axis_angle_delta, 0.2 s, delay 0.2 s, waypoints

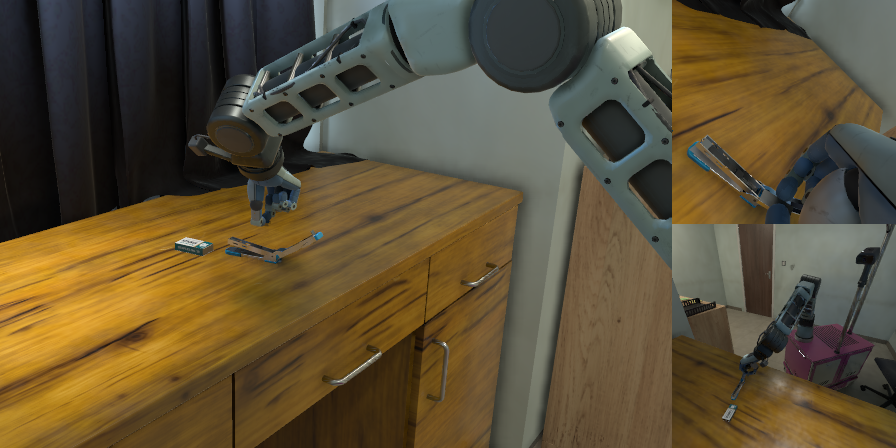R 865 407 74, 5 5 -100, 85 -53 1, 1, tips 14 28 91, 16 46 91, 5 37 55, -8 34 49, -17 34 44. Camera -191 499 443, 93 -18 -33, -17 -98 4

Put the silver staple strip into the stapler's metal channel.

position: 3.3 0.0 1.8; rotation: 0.85 -0.31 -0.43 1.2; gripper: 0.1; thumb: 0.1 0.3 -0.2; index: 0.1 -0.3 -0.1; middle: 0.0 0.0 0.0; ring: 0.0 0.0 0.0; little: 0.0 0.0 0.0
